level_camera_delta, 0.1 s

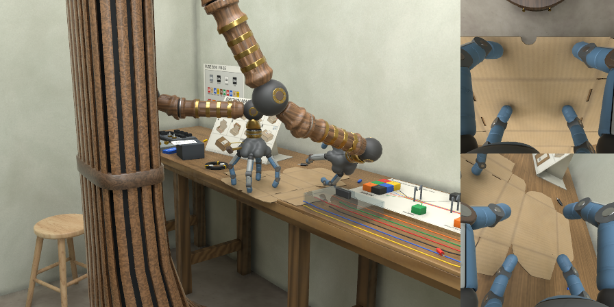R 355 494 1899, -36 37 85, 93 20 31, 110, tips 0 -65 179, 64 0 179, 0 64 179, -64 0 179. L 86 573 1913, 0 100 0, -97 1 25, 140, tips 0 80 179, 79 1 179, 0 -80 179, -79 0 179. Base. Camera 594, 0 23 97, 100 1 0

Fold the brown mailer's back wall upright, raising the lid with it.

R500500500500500500501t500500500i500500500m500500500r500500500 L499509500500500500499t500500500i504496501m500500500r500496502 B500500500
